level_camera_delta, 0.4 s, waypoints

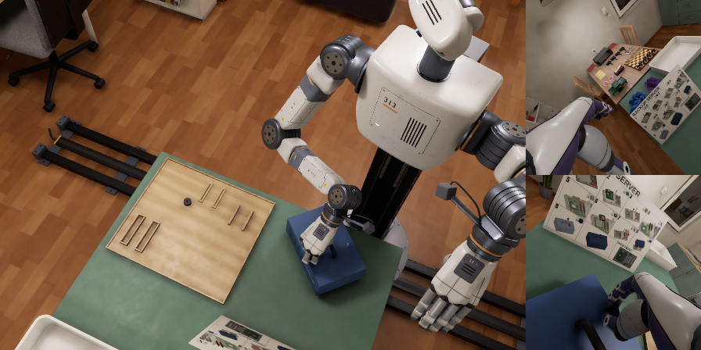R 191 1373 545, -3 100 -4, -65 -5 -76, 12, tips 19 33 123, 23 56 124, 6 64 126, -10 43 56, -22 42 50. L 338 885 282, 0 100 0, 62 0 79, 96, tips 15 12 123, 21 -106 124, 4 -106 125, -13 -107 122, -28 -104 102. Base. Camera 1487, 2 86 51, 100 -3 0

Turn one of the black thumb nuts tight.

R497500502500501500488t500523492i498491496m500480493r500500500l501499501 L498499502500500500500 B500500500
